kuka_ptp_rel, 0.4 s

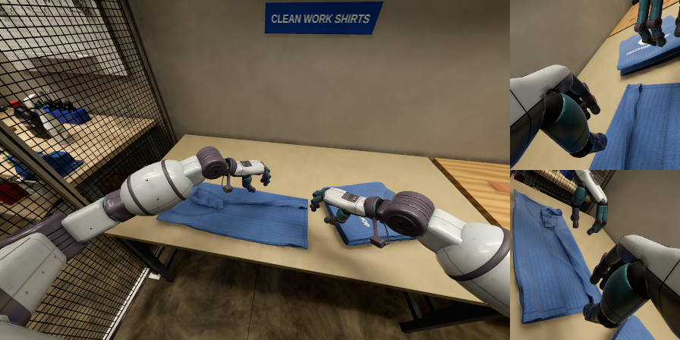R joints 47 64 -44 127 61 -40 2, 576 -164 147, 19 20 -96, 62 74 27, 37, tips 21 29 153, 30 86 154, 6 86 154. L joints 58 49 -49 115 57 -48 3, 671 86 149, 19 -19 -96, -62 74 -27, 36, tips 22 -30 153, 30 -86 154, 5 -86 154. Torso joints 505. Base. Head 10 42. Camera 181 15 681, 73 13 -67, 17 -98 0

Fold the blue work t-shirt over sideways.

R: PTP_REL {A1 5.64, A2 -2.84, A3 -4.45, A4 -2.61, A5 12.69, A6 -7.45, A7 -17.30}
R: GRIP(36.8)
L: PTP_REL {A1 7.80, A2 -9.47, A3 -5.74, A4 -9.66, A5 9.33, A6 -6.59, A7 -13.94}
L: GRIP(36.5)
